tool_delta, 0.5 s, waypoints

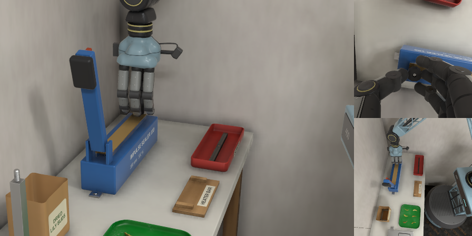R -77 498 1320, 0 100 -1, -14 -1 -99, 24, tips 0 -21 175, 30 14 176, 0 26 179, -30 14 176. Base. Camera 1428, 1 37 93, 100 -3 0

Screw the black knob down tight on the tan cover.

R500502502501500615486t500511497i500500500m500484496r500499500 B500500500
